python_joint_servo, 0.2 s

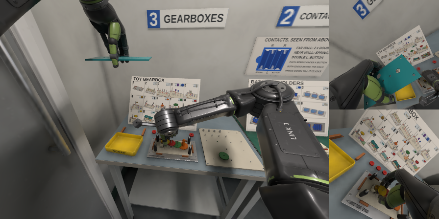R joints 116 45 -115 122 64 -88 108, 471 -220 41, 2 -4 -100, 85 -52 4, 25, tips 15 27 124, 24 68 125, 6 67 125, -10 40 65, -21 39 58. L joints 132 -11 -80 28 98 -91 19, 525 -85 394, -1 0 -100, -90 43 1, 76, tips 15 -2 125, 21 -94 126, 4 -93 125, -12 -93 121, -28 -94 107. Torso joints 258. Base. Camera 104 -41 445, 79 -37 -50, -42 -91 0
right.servo_j([2.019, 0.786, -2.011, 2.124, 1.118, -1.531, 1.884])
right.gripper.move(0.025)
right.move_thumb(0.015, 0.027, 0.124)
right.move_index(0.024, 0.068, 0.125)
right.move_middle(0.006, 0.067, 0.125)
right.move_ring(-0.010, 0.040, 0.065)
right.move_little(-0.021, 0.039, 0.058)
left.servo_j([2.298, -0.188, -1.403, 0.483, 1.709, -1.588, 0.337])
left.gripper.move(0.076)
left.move_thumb(0.015, -0.002, 0.125)
left.move_index(0.021, -0.094, 0.126)
left.move_middle(0.004, -0.093, 0.125)
left.move_ring(-0.012, -0.093, 0.121)
left.move_little(-0.028, -0.094, 0.107)
torso.move(0.258)
base.move(0.000, 0.000, 0.000)

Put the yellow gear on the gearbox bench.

right.servo_j([2.029, 0.789, -2.003, 2.126, 1.131, -1.539, 1.875])
right.gripper.move(0.010)
right.move_thumb(0.016, 0.037, 0.122)
right.move_index(0.023, 0.064, 0.124)
right.move_middle(0.006, 0.062, 0.123)
right.move_ring(-0.010, 0.040, 0.063)
right.move_little(-0.020, 0.039, 0.055)
left.servo_j([2.298, -0.187, -1.403, 0.484, 1.710, -1.588, 0.338])
left.gripper.move(0.062)
left.move_thumb(0.015, -0.016, 0.126)
left.move_index(0.021, -0.086, 0.127)
left.move_ring(-0.012, -0.091, 0.122)
left.move_little(-0.028, -0.093, 0.107)
